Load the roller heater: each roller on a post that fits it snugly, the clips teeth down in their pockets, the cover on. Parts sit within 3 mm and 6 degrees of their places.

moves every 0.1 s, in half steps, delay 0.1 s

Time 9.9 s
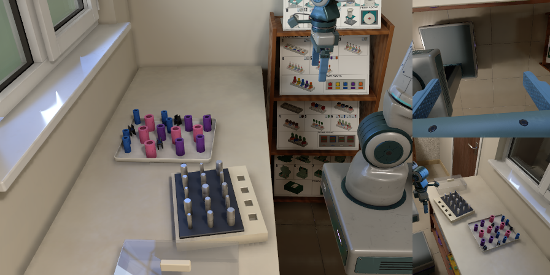C533 R581630538500600500506500600110e631553467

hold
B500500502
B500500507
B499500514
B498500522
B498500530
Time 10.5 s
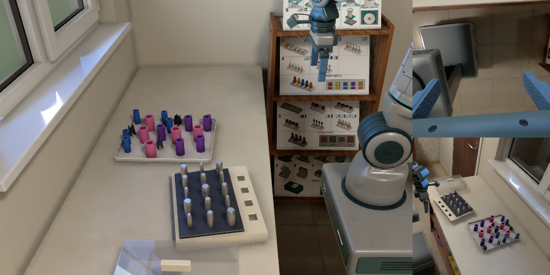C533 R580630537500600500503500600110e631553468

B498500537
R497500499 B497500543
B496500548
B496500554
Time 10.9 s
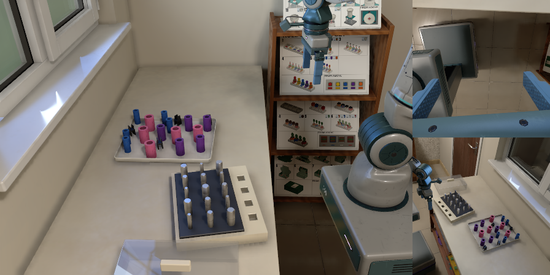C533 R574630532500600500494500600110e631553468

B496500559
B496500565
B495500569
B495500574
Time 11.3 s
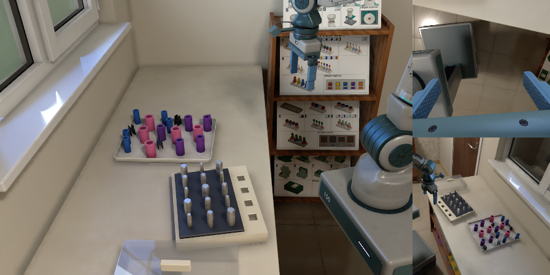C533 R563630522500600500475500597110e632553471

B494500578
B494500582
B494500584
B494499586
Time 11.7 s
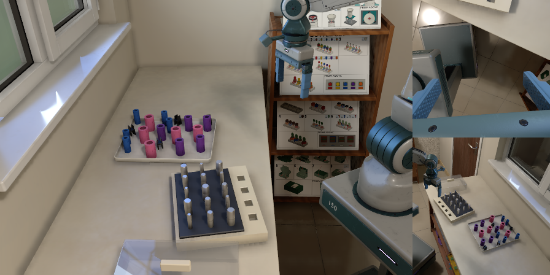C533 R555630510500600500456500590110e632553473

B494499588
B494499589
B494499589
B494499589
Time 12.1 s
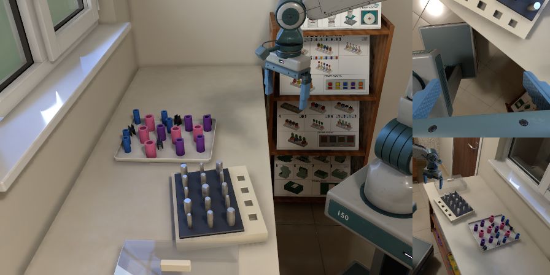C533 R548630490500600500433500574110e632553476

B494499588
B494499586
B494499583
B494499581
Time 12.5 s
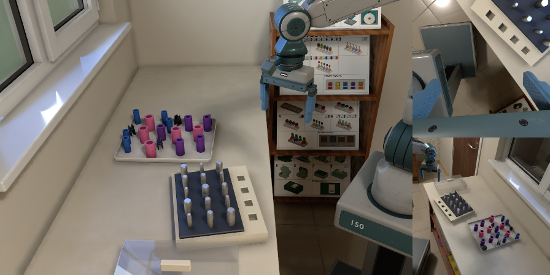C533 R546630471500600500416500555110e631553479

B495499577
B495499574
B495499569
B495499564
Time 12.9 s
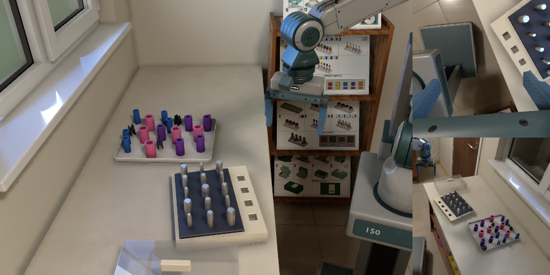C533 R549630454500600500406500535110e630553481

B496499558
B497499553
B497499548
B497499542
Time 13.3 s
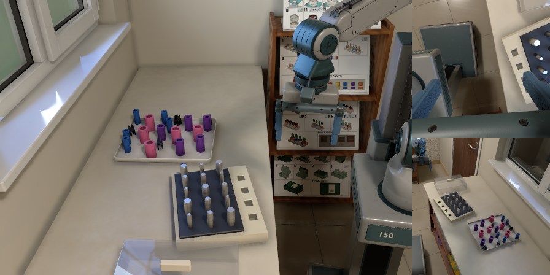C533 R552630443500600500402500520110e629553482

B498499535
B499499527
B499499521
B499500514
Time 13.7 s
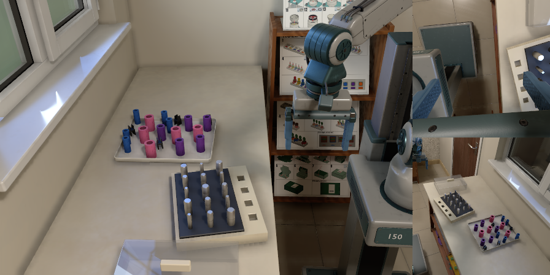C533 R556630436500600500400500510110e628553482

R499500503 B499500507
B496500500
B488500496
B477500490
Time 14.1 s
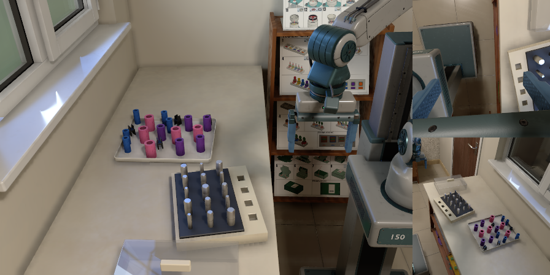C533 R557630435500600500400500507110e628553484

B465500484
B455501478
B446501476
B439502475
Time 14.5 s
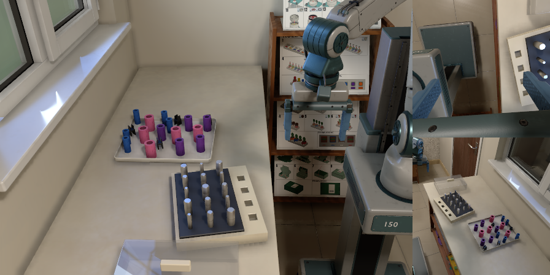C533 R557630453500600500401500511110e630553502

B434502474
B432502472
B431502474
B432502474
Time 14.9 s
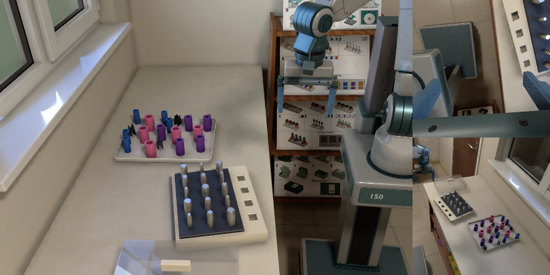C533 R559630486500600500402500518110e635553530

B436502476
R500500500 B441502478
B448502481
B456502485
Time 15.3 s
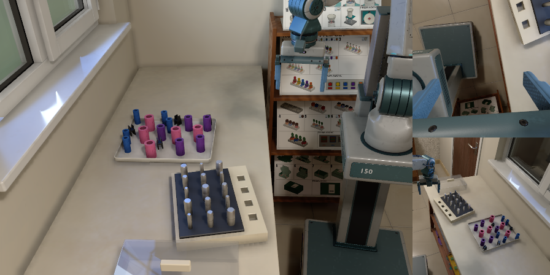C533 R562630514500600500403500524110e640553550

B466501490
B477501495
B489501498
B498501497
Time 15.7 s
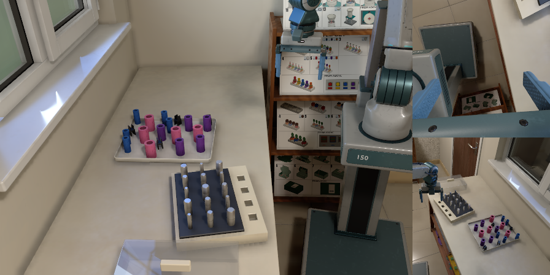C533 R565630532500600500404500527110e644553565

B502501493
B503501486
B504501477
B505501469
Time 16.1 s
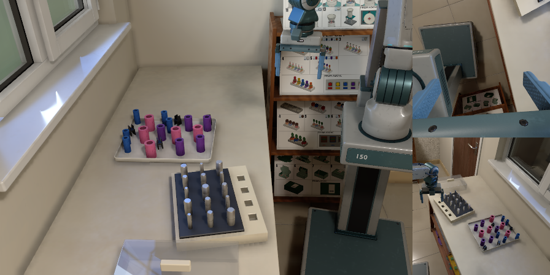C533 R564630534500600500404500530110e644553565

B506501462
B507501456
B509501450
R500500500 B510500444
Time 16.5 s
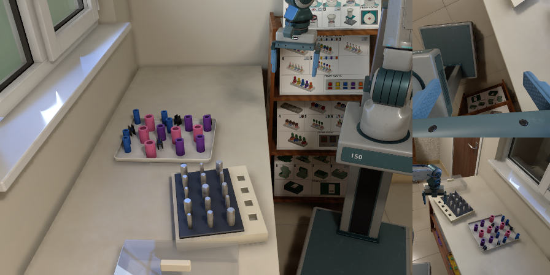C533 R562630540500600500408500538110e644553563

B511500437
B511500432
B512500427
B513500422
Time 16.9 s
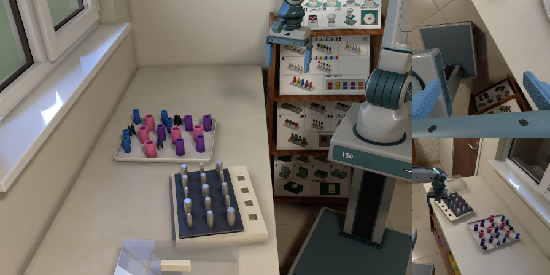C533 R559630550500600500415500553110e644553559

B515500418
B515500414
R501500502 B515499411
R501500502 B515499408
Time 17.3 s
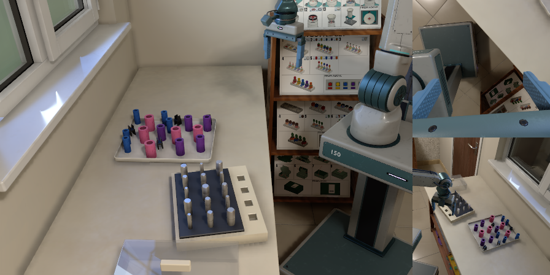C533 R558630566500600500431500573110e642553553

B516499408
B516499407
B516499406
B516499406
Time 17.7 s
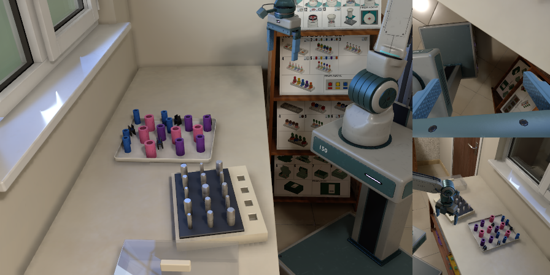C533 R561630582500600500452500588110e639553548

B516499408
B516499410
B515499412
B515499415
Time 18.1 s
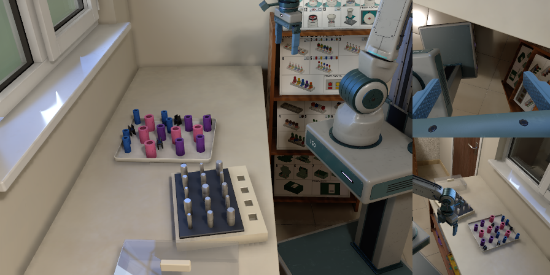C533 R568630596500600500475500597110e635553544

B514499419
B513499423
B512499428
B512499434
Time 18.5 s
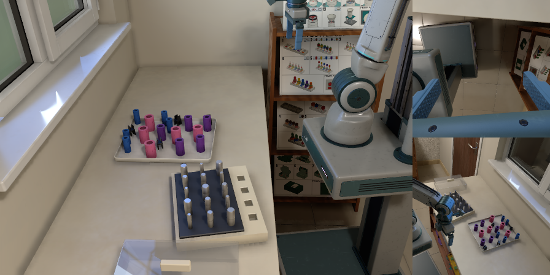C533 R576630606500600500495500600110e632553542

B511500440
B510500445
B509500451
B508500458
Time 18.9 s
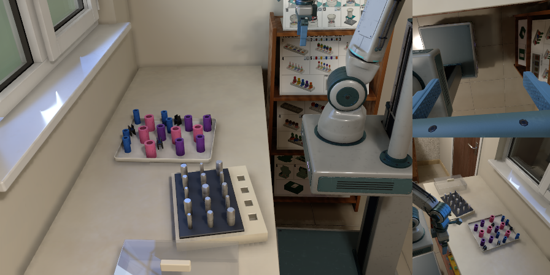C533 R585630614500600500514500599110e628553540

B506500466
B505500473
R500500500 B503500481
R497500499 B502500488
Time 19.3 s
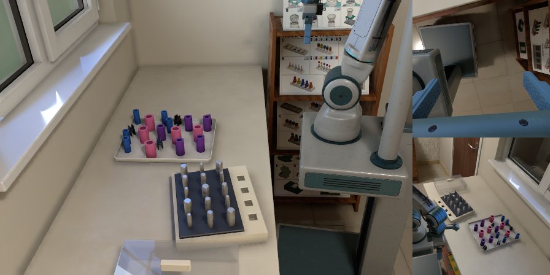C533 R590630617500600500523500597110e626553539

hold
hold
hold
R465510491500494500460 B500500500
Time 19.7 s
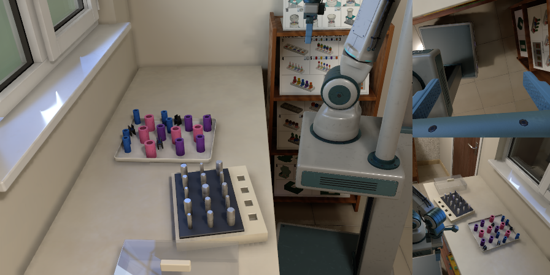C533 R591630618500600500525500597110e626553539

R429520481500486500460
R404526468500480500460
R401526461500478500469
R401528455500476500500
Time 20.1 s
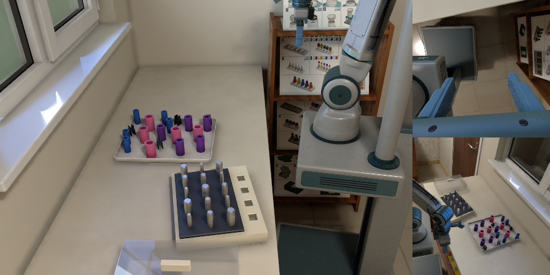C533 R576635613500600500515500599055e620552542

R402528452500476500500
R401528448501476502500
R405528447501474502500
R406528444498474501500
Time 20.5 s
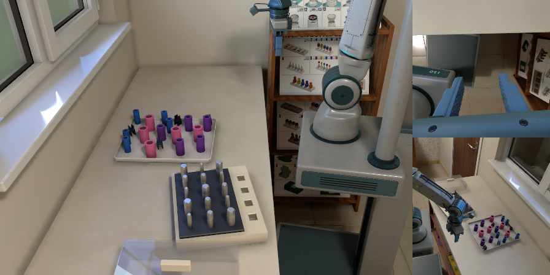C533 R555640603500600501497499600047e612550545

R405528442498474501500
R405528442501474502500
R408528439501474502500
R408526439498472501500
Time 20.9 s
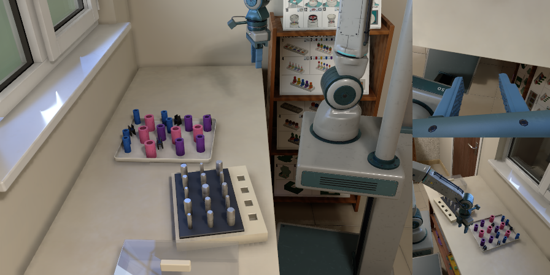C533 R536646591500600501478500598047e599550546

R407526442498472501500
R407528442500474500500
R409528441501474502500
R408528439499474503500
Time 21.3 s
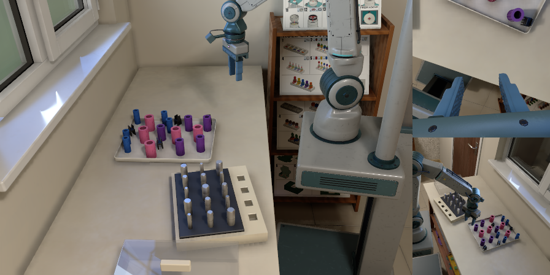C533 R516652579501600500459500591047e583551545

R409530441499474503500
R412538442500476500500
R419550446500476500500
R431570455498476501500
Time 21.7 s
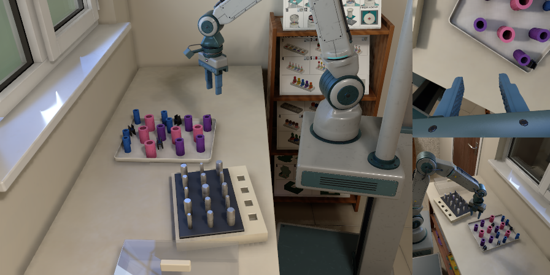C533 R497659567501600500443500582047e566556542

R446586468499478503500
R467590480501480502500e433536490
R484580491501484502500e447530493
R497548497
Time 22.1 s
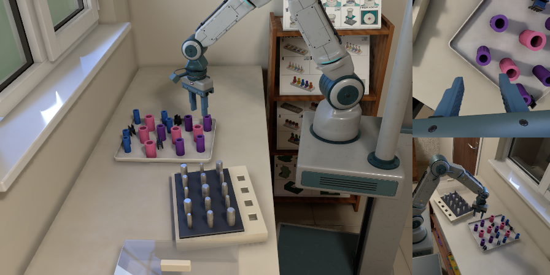C533 R487675561500600500432500573047e554562540

hold
R503500501500500500500
hold
R498504501
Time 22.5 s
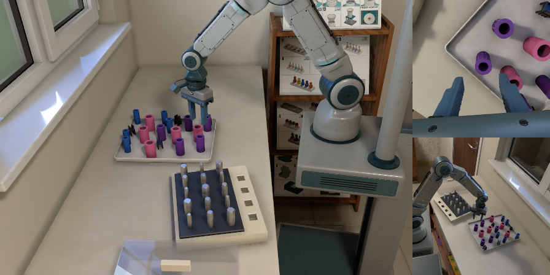C533 R487681560500600500429500571047e550564540

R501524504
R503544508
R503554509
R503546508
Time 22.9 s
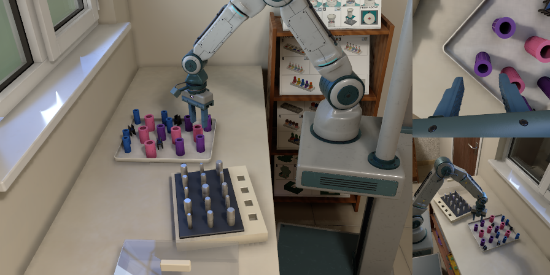C533 R487687561500600500429500571047e545567541

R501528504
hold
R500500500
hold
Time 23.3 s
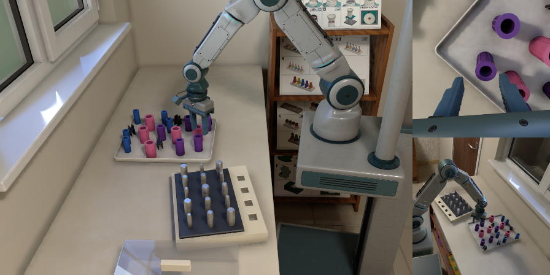C533 R487692562500600500429500571047e543569542

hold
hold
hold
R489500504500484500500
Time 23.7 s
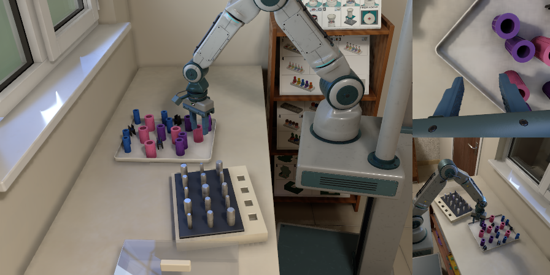C533 R487692562500600500429500571047e543569542

R477500508500470500500
R472500510500464500500
R476500509500464500500
R477500506498464501500
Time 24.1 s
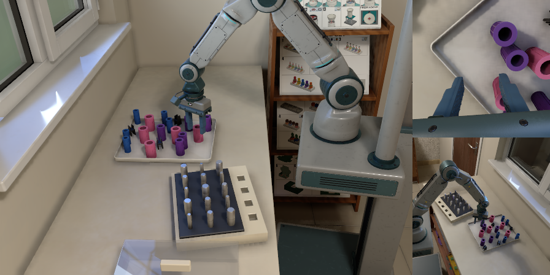C533 R483692563500600500416500555047e541571545

R476500509498464501500
R476500509500464500500
R477500508501464502500
R477500508501466502500
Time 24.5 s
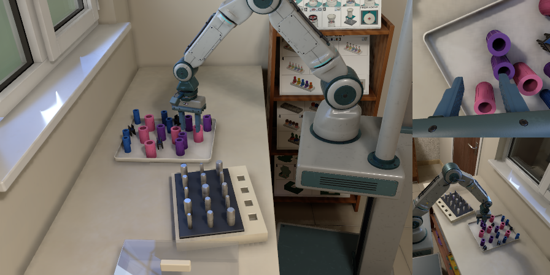C533 R478692565500600500405500531047e539573549

R476500509500464500500
R474500509500464500500
R476500509500466500500e488512508
R483500506500480500500
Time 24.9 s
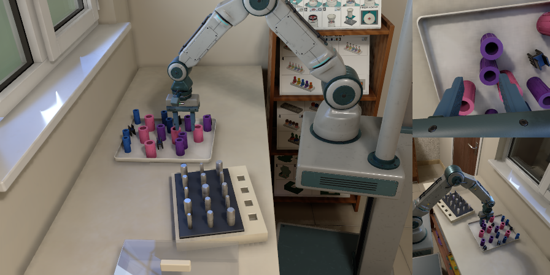C533 R473692567500600500400500508047e537575551

hold
hold
hold
R501524502
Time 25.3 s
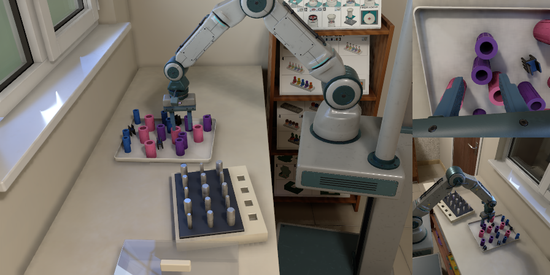C533 R471692568500600500400500499047e536576552

R499548504
R501556504
R500544500
R502524499
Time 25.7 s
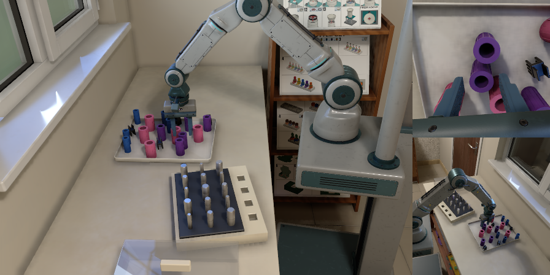C533 R471701568500600500400500500047e531581553

R500508500
hold
hold
R500500500500500500480
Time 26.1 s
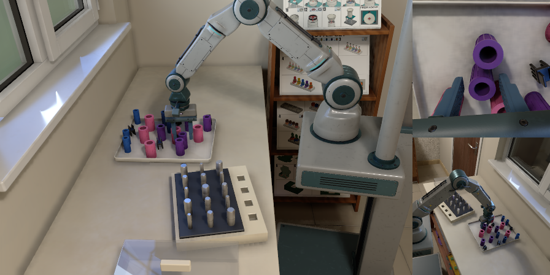C533 R471703568500600500400500500047e531581553

hold
hold
hold
R500480500501500502493
R500442500501500502504
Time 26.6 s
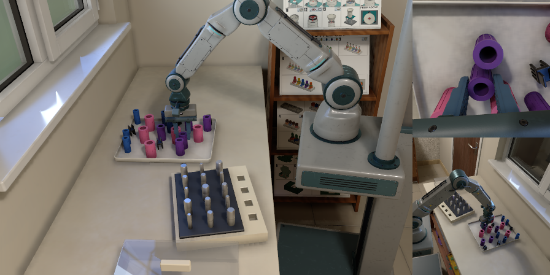C533 R471703568500600500400500500031e531581553

R501408497
R502390493499498498500
R506394475
R513408447500498500500
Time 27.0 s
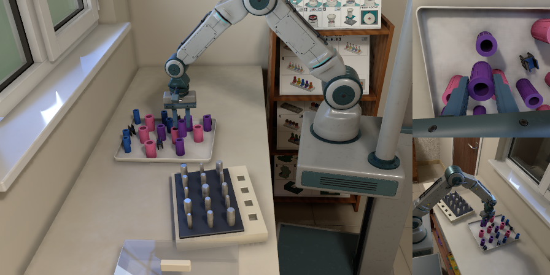C533 R471687567499600500400499499031e539573552

R518432419500498500500
R522458401
R523480392499498498500e527480452
R526494387500496500500
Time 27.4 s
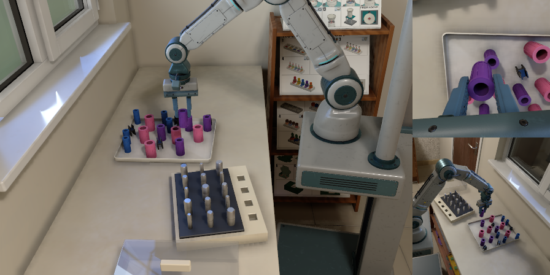C533 R475671549500600500400500498031e549564542

R526498387
R526500389
R526500387497498499500
R525500385497496499500
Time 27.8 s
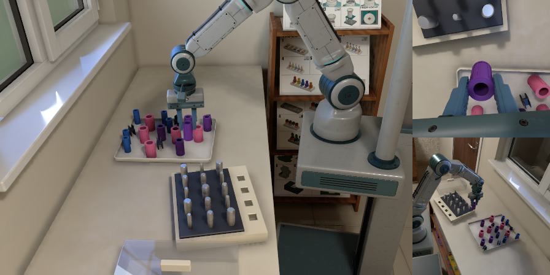C533 R480671526500600500400500496031e553563533

R526500387
R526498387500498500500
R526498387500498500500
R526500387500496500500
